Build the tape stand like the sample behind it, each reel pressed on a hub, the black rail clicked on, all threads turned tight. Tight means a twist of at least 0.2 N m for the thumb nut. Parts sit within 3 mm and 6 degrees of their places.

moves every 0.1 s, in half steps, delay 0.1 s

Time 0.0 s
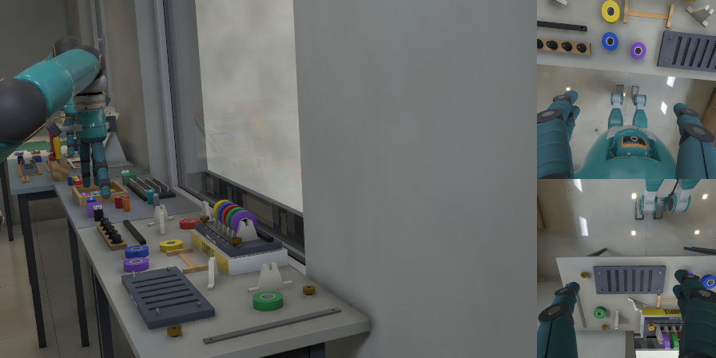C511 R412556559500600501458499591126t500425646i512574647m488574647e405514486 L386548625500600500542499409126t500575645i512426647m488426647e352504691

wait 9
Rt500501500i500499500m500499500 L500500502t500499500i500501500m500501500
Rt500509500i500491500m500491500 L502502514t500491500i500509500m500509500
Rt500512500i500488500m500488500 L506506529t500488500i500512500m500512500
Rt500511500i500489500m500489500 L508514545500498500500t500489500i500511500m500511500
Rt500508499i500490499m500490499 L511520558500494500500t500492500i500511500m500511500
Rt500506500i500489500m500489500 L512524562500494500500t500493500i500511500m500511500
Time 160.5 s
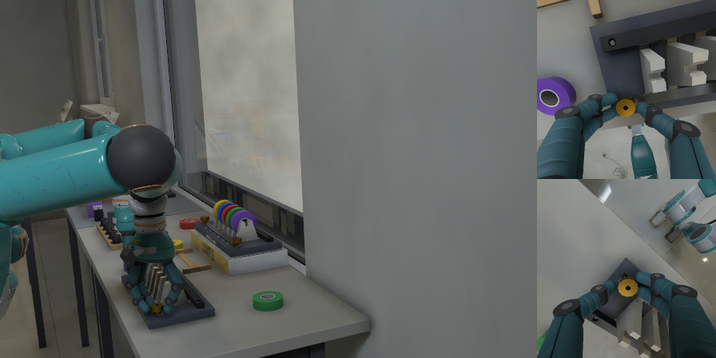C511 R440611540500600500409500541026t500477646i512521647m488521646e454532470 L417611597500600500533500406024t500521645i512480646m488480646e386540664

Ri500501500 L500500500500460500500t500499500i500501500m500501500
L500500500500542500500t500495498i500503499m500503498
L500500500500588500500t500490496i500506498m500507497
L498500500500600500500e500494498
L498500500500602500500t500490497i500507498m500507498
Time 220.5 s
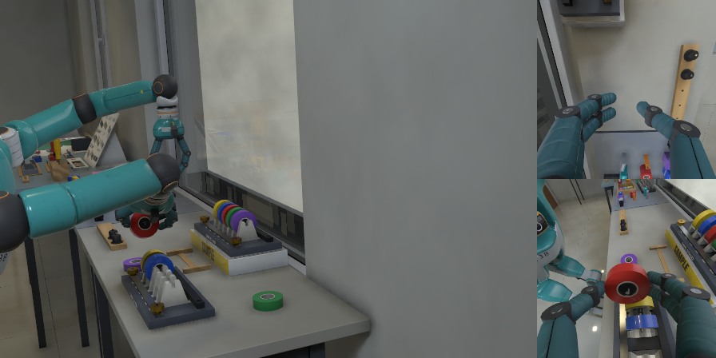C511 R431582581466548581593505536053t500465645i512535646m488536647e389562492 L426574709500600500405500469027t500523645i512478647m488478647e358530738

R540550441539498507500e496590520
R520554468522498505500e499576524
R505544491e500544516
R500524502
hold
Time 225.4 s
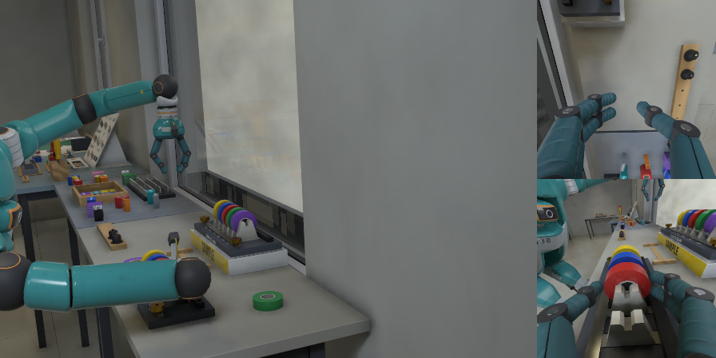C511 R439606570464524590593502537066t500458645i512541647m488541647e389583498 L426574709500600500405500469027t500523645i512478647m488478647e358530738

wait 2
R503478492t500495501i500505500m500505500
R512456483498500498500i500506500
R539452481486500484500t500496500
R565458482470500470500
R570472485461496461500
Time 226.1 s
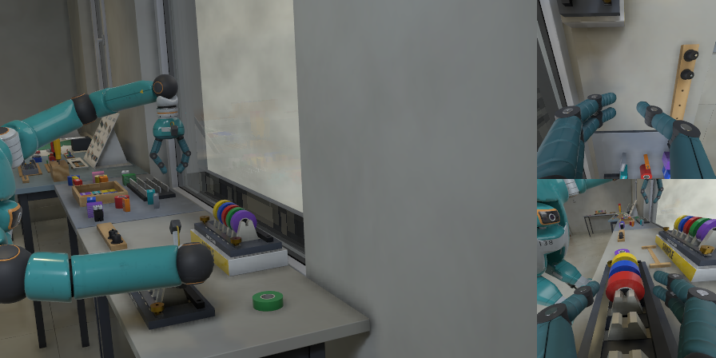C511 R447597566467539586593496537075t500453646i512546647m488546647e393575499 L426574709500600500405500469027t500523645i512478647m488478647e358530738

R566486486455494456500t500499500
R562494488451492456500
R560496489451490457500
R558500491451488459500
R556504491448486461500e526458530
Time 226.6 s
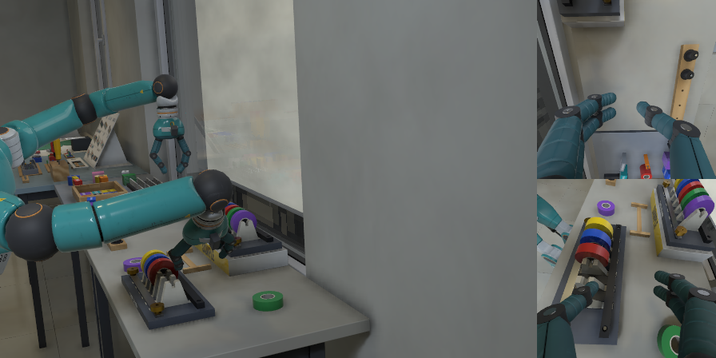C511 R463596562483578560585480549076t500452646i512546647m488546647e403561507 L426574709500600500405500469027t500523645i512478647m488478647e358530738

R556506491446484463500e530460536
R558508491446482465500e527464540
R559512493445482469500e530476550
R560516491445482471500e528484552
R558522491447482475500
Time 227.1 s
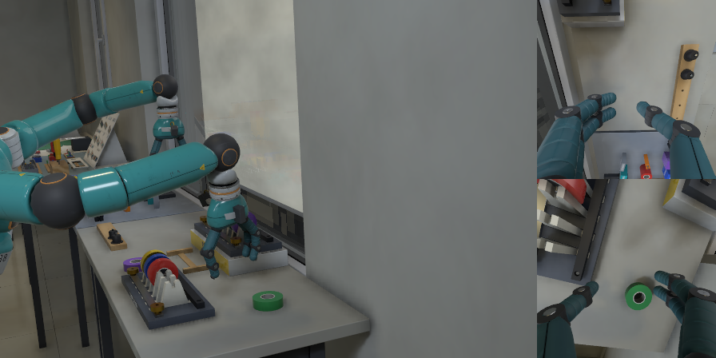C511 R481599558509599508567488573077t500452646i512546647m488546647e411553519 L426574709500600500405500469027t500523645i512478647m488478647e359530738

R554526491454486480500
R539530493471492488500
R523530495487496494500
R510518497
hold
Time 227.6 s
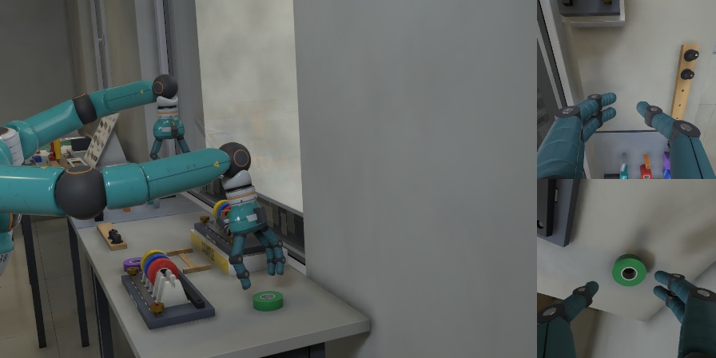C511 R491606556519597485561500579077t500452646i512546647m488546647e415554528 L426574709500600500405500469027t500523645i512478647m488478647e359530738

hold
hold
R500512502e498498502 Le498490502
R500524502t500507500i500495500m500496500
R502536500t500503500i500498500m500498500
R504546499t500509499i500493499m500493499
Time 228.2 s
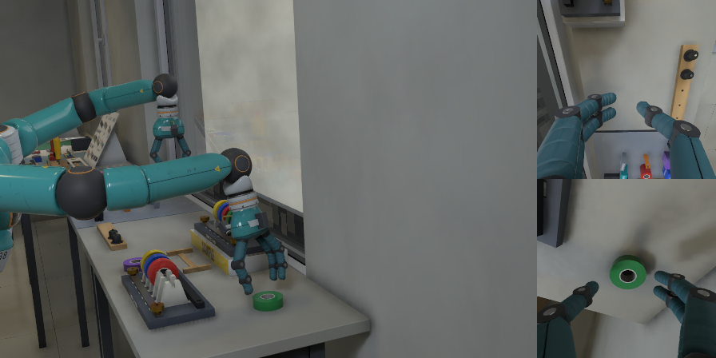C511 R491611556519597485561500579070t500456646i512544647m488544647e414556529 L426574709500600500405500469027t500523645i512478647m488478647e358529738

R506534499t500499500i500500499m500500499
R504520499i500501500m500501500
hold
R500502500
R500502500
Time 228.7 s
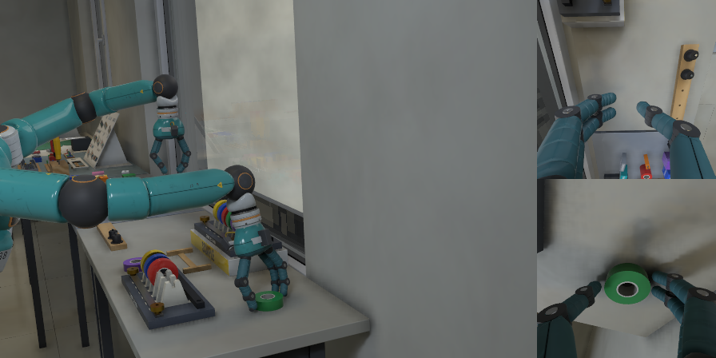C511 R492616556519597486561500579071t500455646i512543646m488544647e414558530 L426574709500600500405500469027t500523645i512478647m488478647e358529738

hold
Rt500503500i500497500m500497500
Rt500504500
Rt500509499i500493500m500493500
Rt500515498i500488499m500489499
Rt500512498
Rt500512498i500489499m500489498
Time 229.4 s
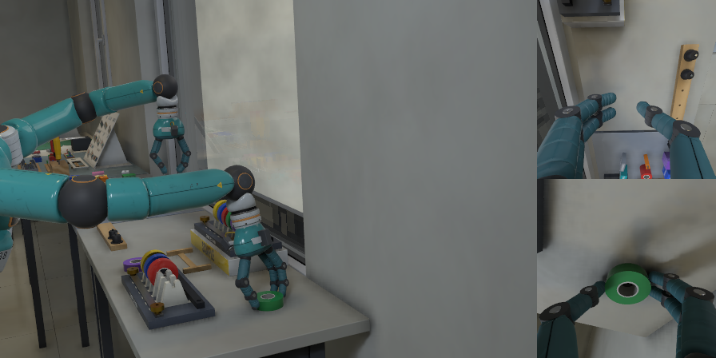C511 R492616556519597486561499579054t500465645i512536646m488538647e414558530 L426574709500600500405500469027t500523645i512478647m488478647e358529738

Rt500511498m500488498
Rt500514498i500489499m500486498
Rt500514497m500486498
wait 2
R495478507500498500500
R486454518500492502500
R466442544499478506500
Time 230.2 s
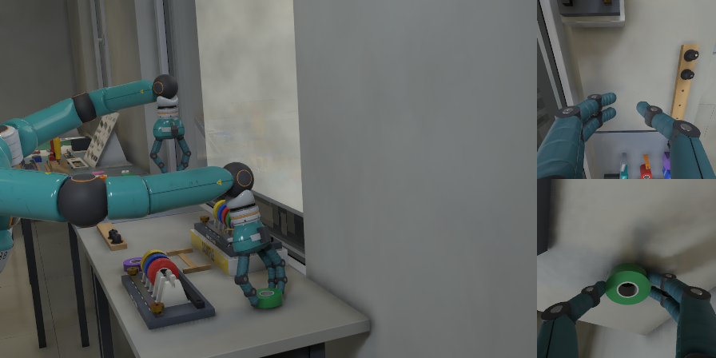C511 R490611558519597486559500581053t500465645i512534646m488536646e414556529 L426574709500600500405500469027t500523645i512478647m488478647e358529738

R445446570499466510500
R433458584499458510500
R428470588499454510500e502482502
R426478589498450512500e504488513
R426482589500448512500e506494519
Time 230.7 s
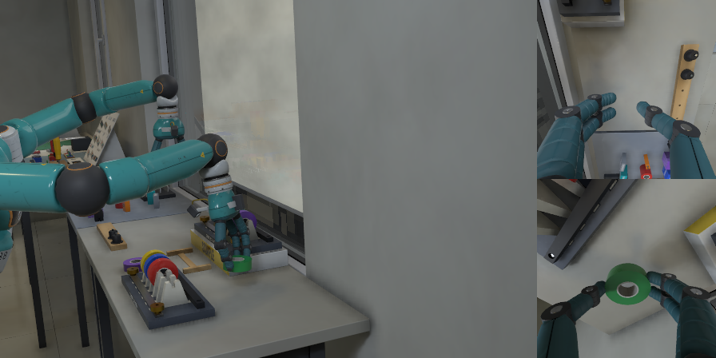C511 R470600583515599492517505598053t500465645i512534646m488536646e415552529 L426574709500600500405500469027t500523645i512478647m488478647e358529738

R426484591500446512500
R426488591501444510500
R426492591503442510500
R426492591503442508500
R426494591505442509500
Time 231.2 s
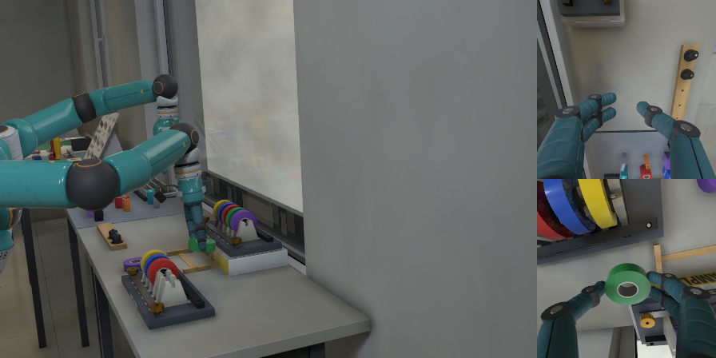C511 R451598606509600499467504594053t500465645i512534646m488536646e417552539 L426574709500600500405500469027t500523645i512478647m488478647e358529738

R426496591505440507500
R426496589505438505500
R426498589505440505500
R426500591507440505500e500502561
R426500591508440503500e498500564
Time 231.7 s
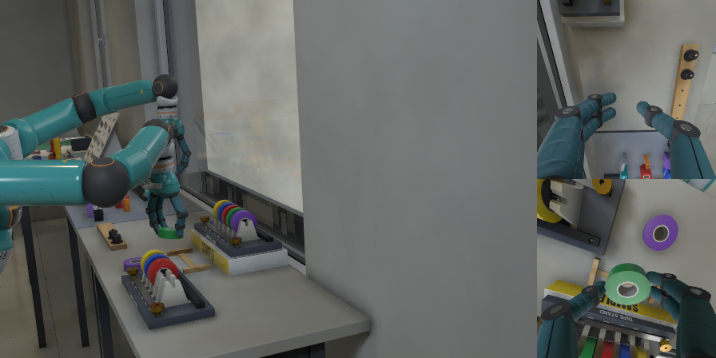C511 R429597634502600509417497556053t500465645i512534646m488536646e418554554 L426574709500600500405500469027t500523645i512478647m488478647e358529738

R426500591508440501500e495502570
R426502591508442501500
R426502591510444501500
R426504589510446499500
R426504589510448497500
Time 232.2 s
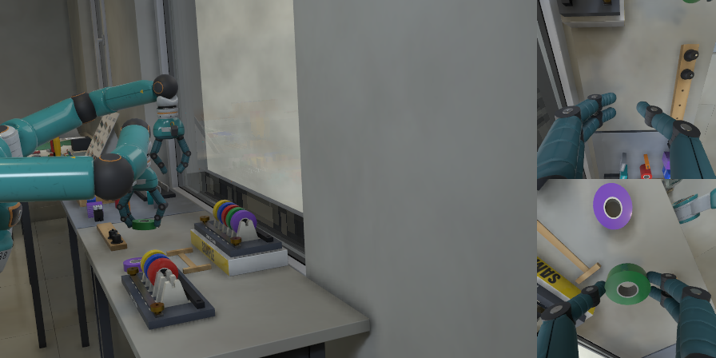C511 R408598659496599516400495504053t500465645i512534646m488536646e415555575 L426574709500600500405500469027t500523645i512478647m488478647e358529738

R426506591510450497500
R426508591510452497500
R426508587511454495500
R431508582511460495500
R441510571508470497500e462496560
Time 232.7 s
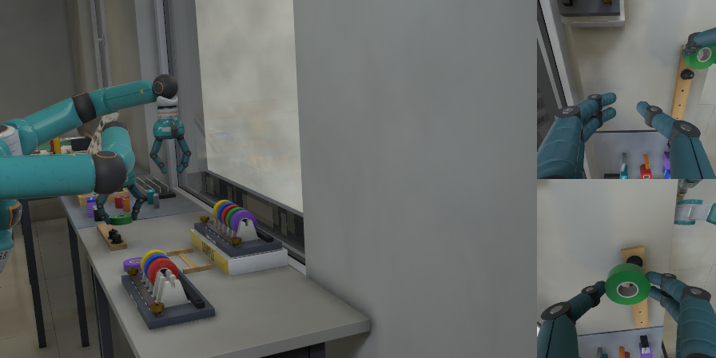C511 R390600682491597521406499465053t500465645i512534646m488536646e406556596 L426574709500600500405500469027t500523645i512478647m488478647e358529738

R459516549506484499500
R478518527
R491512511500500500500
R498504504
hold
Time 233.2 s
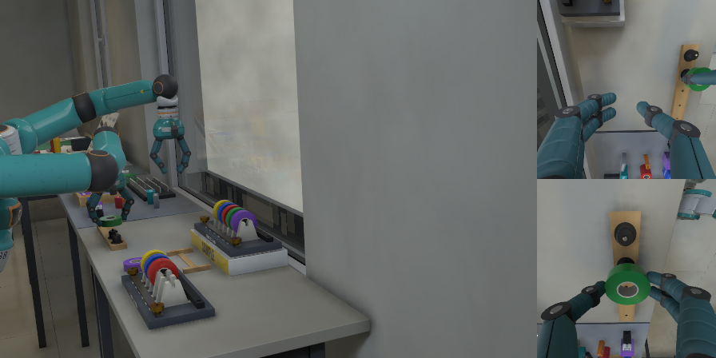C511 R383603689490597522409501458053t500465645i512534646m488536646e401557603 L426574709500600500405500469027t500523645i512478647m488478647e358529738

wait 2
R502502498
R502506496
R502510496498500498500
R502510498
R502508498498500500500
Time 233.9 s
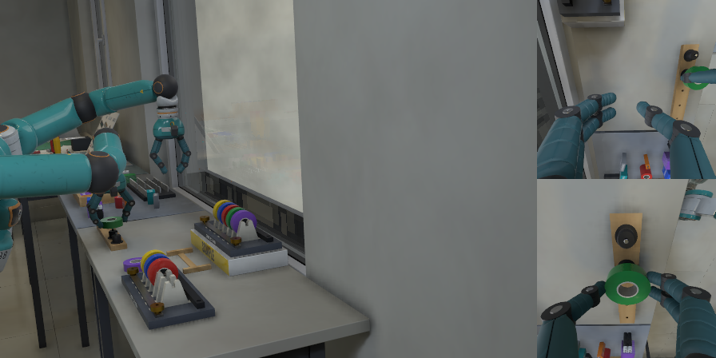C511 R384605689491597522409501458053t500465645i512534646m488536646e401557603 L426574709500600500405500469027t500523645i512478647m488478647e358529738

R502508498
R500508498
R500510500
R500510500
R500510500
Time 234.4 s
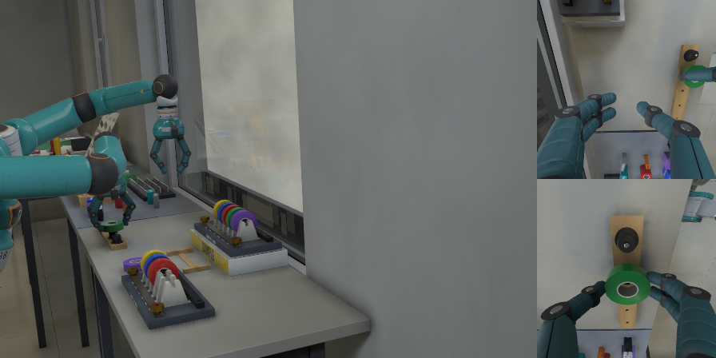C511 R384607688491597521409501458053t500465645i512534646m488536646e401559603 L426574709500600500405500469027t500523645i512478647m488478647e358529738

R500508500
R500508500
hold
R500502500
hold
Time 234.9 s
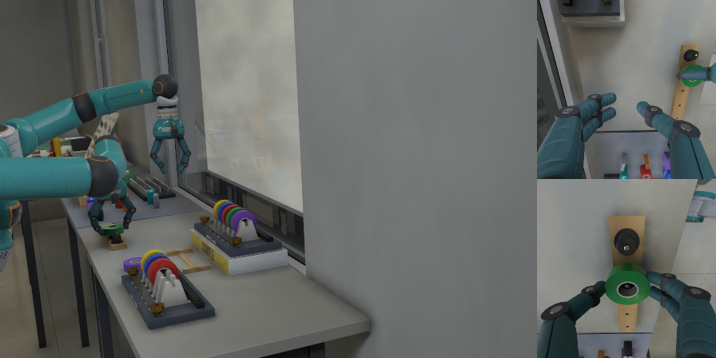C511 R384609688491597521409501458053t500465645i512534646m488536646e401560603 L426574709500600500405500469027t500523645i512478647m488478647e358529738

hold
R500504500t500526493i500481496m500478496
R500510500t500539484i500469491m500466491
R500516500t500544479i500466488m500463488
R500520500t500544478i500465488m500462487
R500520500t500544479
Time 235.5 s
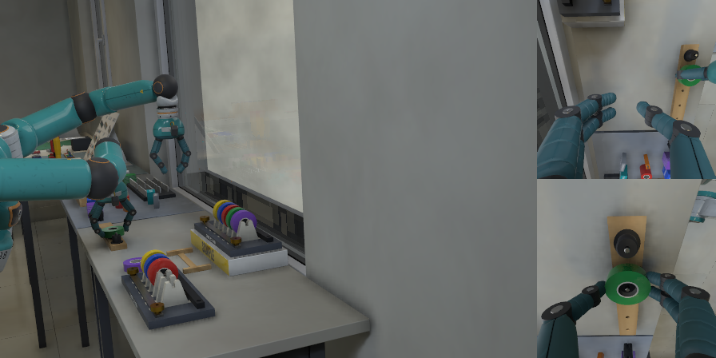C511 R384612688491597521409501458051t500467645i512534646m488536646e400562602 L426574709500600500405500469027t500523645i512478647m488478647e358529738

R500520500m500461487
R500524500
R498524500
R498526500
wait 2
R500498500t500539484i500468490m500466490
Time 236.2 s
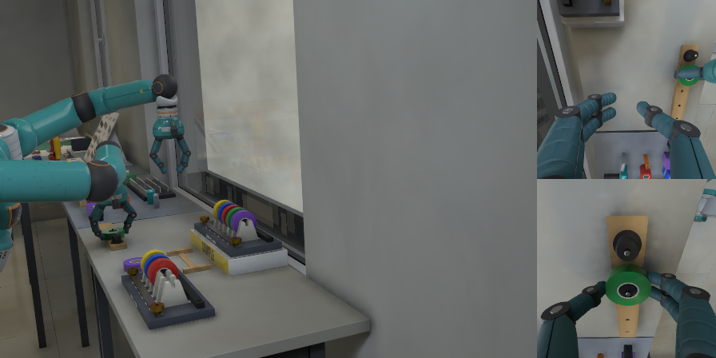C511 R384613688491597522409501458051t500467644i512534646m488536646e401562602 L426574709500600500405500469027t500523645i512478647m488478647e358529738

R503472494498502500500t500533488i500473493m500471493
R514442468503518506500t500527492i500478495m500475495
R531426431508536513500t500523494i500481496m500479496e557482418
R544436409512552520500t500520495i500483496m500481496
R545450403513558528500t500519496i500484497m500482497
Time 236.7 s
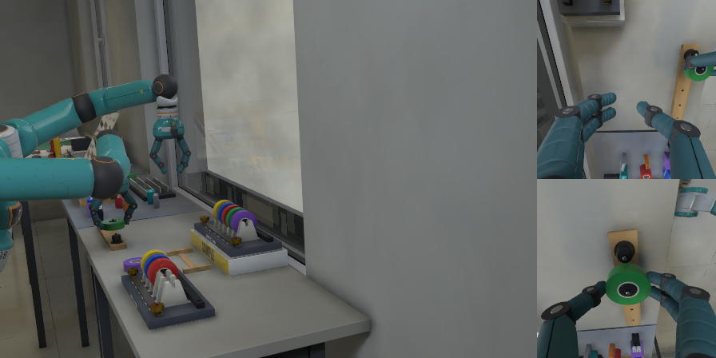C511 R389600678489596527403496476052t500466645i512534646m488536647e410559587 L426574709500600500405500469027t500523645i512478647m488478647e358529738

R544462405512560532500t500518496i500485497m500483497
R544468405512562534500t500517496i500486497m500484497
R542472409509560537500t500517496i500487497m500485497
R541476413509556539500i500487498
R541480414507556541500t500516497i500488498m500486498
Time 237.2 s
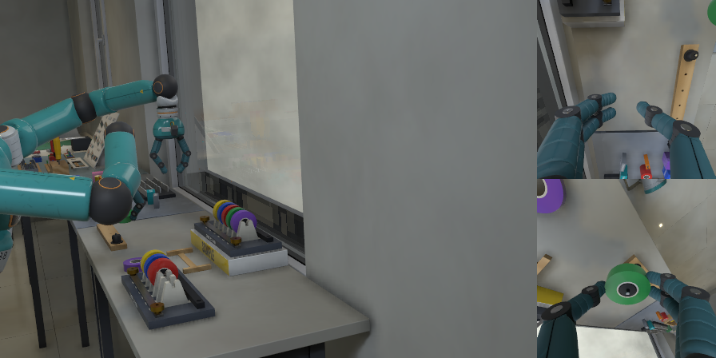C511 R401590653481586547411465530052t500465645i512534646m488536647e416568553 L426574709500600500405500469027t500523645i512478647m488478647e358529738

R539482414507554543500
R539482416506552545500e477518394
R539484418504550547500e471514397
R539486418504548549500t500516497e465514407
R539490418503548553500e461514412
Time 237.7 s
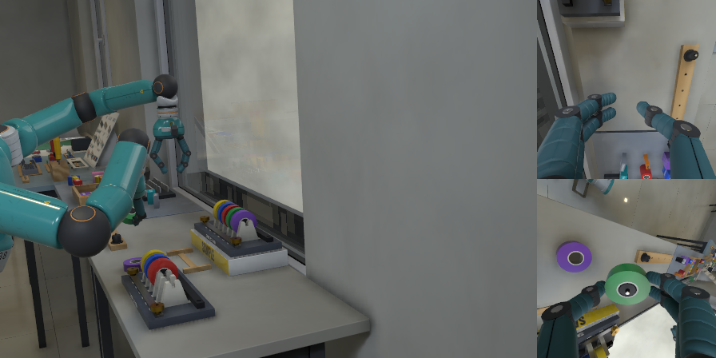C511 R411585630475573563458433561053t500465645i512534647m488536647e409574524 L426574709500600500405500469027t500523645i512478647m488478647e358529738

R539490418503544555500
R539490418503542555500
R539492416501540557500
R537494416501536557500
R539496414501534559500
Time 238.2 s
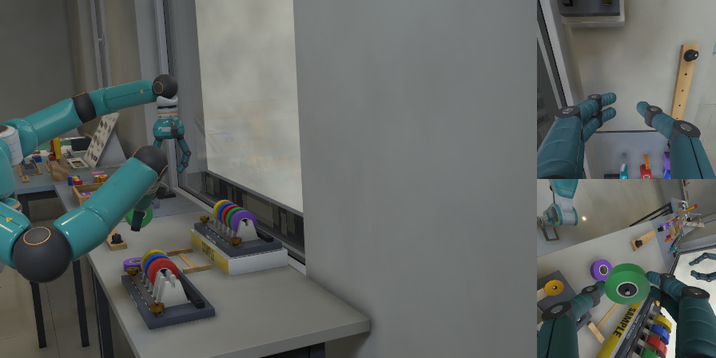C511 R422582607469556577524426563053t500465645i512534647m488536647e397576504 L426574709500600500405500469027t500523645i512478647m488478647e358529738

R542500411498532562500
R542502409498530562500e470488464
R544506407498528562500e474488468
R545512403498524564500e484494482
R545520401498522564500e493502493
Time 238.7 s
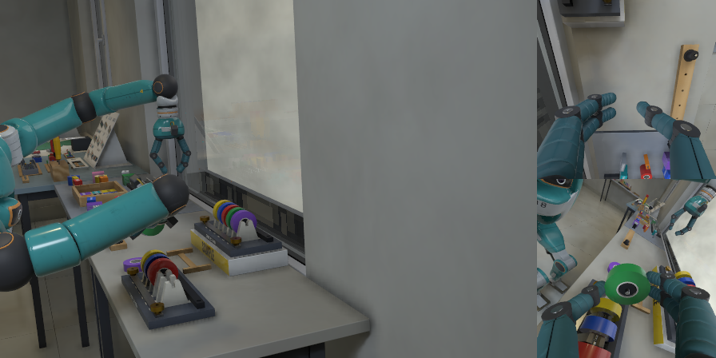C511 R435582578465534587580463547053t500465645i512534647m488536647e389574495 L426574709500600500405500469027t500523645i512478647m488478647e358529738

R542532411497518558500e500504502
R534546426498512548500e507510511
R520548456498506528500
R508542483
R500524498
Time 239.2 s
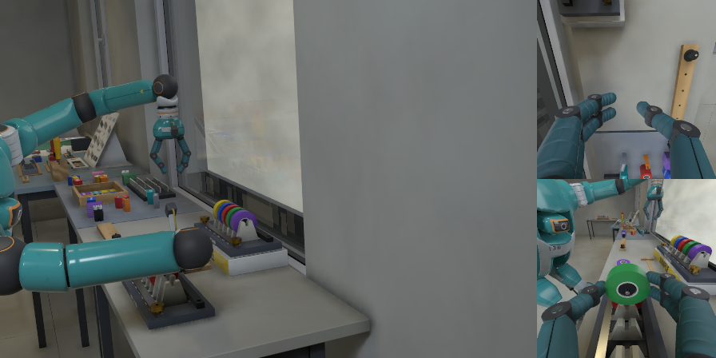C511 R442591562464522591592495538053t500465645i512534647m488536647e390577497 L426574709500600500405500469027t500523645i512478647m488478647e358529738

R500508500
hold
hold
R500500502t500519495i500487497m500485497
R500504502500500502500t500525493i500482496m500480496
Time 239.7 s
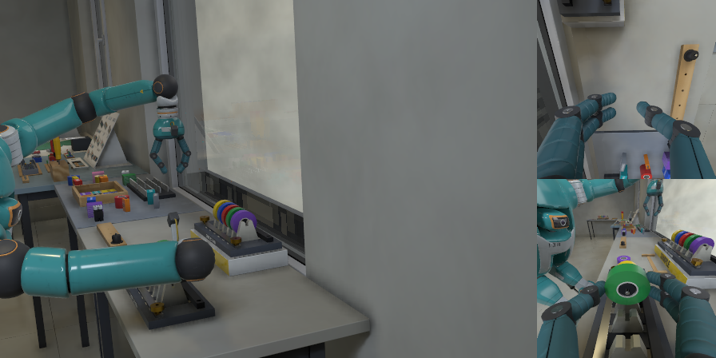C511 R442593562464522590592495538053t500465645i512534647m488536647e390577497 L426574709500600500405500469027t500523645i512478647m488478647e358529738

R500508502i500481496m500479496
R500510500498500502500
R500510500t500525493
R500510500t500525492
R500510500
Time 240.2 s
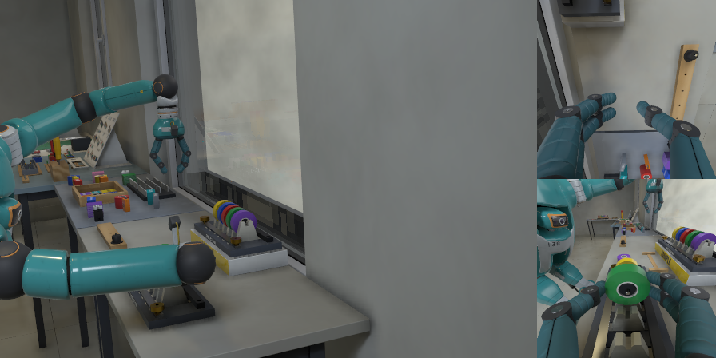C511 R442596562463523590592497538052t500466645i512534646m488536647e390578498 L426574709500600500405500469027t500523645i512478647m488478647e358529738

R500510498
R500510498
R500510498
R500510498
R500512500
